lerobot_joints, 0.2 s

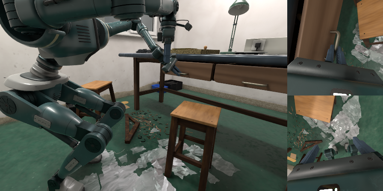R joints 94 10 -81 79 -88 101 -111, 481 6 739, 0 0 -100, 0 -100 0, 110. L joints -61 139 26 103 30 -39 49, 596 327 627, 75 16 -65, -50 -51 -70, 10. Torso joints 95. Camera 439 -648 768, -9 95 -31, 100 10 1
{"right_j1.pos": 93.5, "right_j2.pos": 10.1, "right_j3.pos": -80.6, "right_j4.pos": 79.0, "right_j5.pos": -88.4, "right_j6.pos": 100.5, "right_j7.pos": -110.6, "right_grip.pos": 100, "left_j1.pos": -60.8, "left_j2.pos": 139.1, "left_j3.pos": 26.2, "left_j4.pos": 103.3, "left_j5.pos": 30.3, "left_j6.pos": -39.5, "left_j7.pos": 49.2, "left_grip.pos": 9, "t1.pos": 94.8}

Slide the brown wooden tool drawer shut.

{"right_j1.pos": 93.6, "right_j2.pos": 10.2, "right_j3.pos": -80.6, "right_j4.pos": 79.3, "right_j5.pos": -88.4, "right_j6.pos": 100.5, "right_j7.pos": -110.4, "right_grip.pos": 100, "left_j1.pos": -60.0, "left_j2.pos": 139.0, "left_j3.pos": 26.9, "left_j4.pos": 107.9, "left_j5.pos": 29.8, "left_j6.pos": -43.1, "left_j7.pos": 50.7, "left_grip.pos": 0, "t1.pos": 95.0}
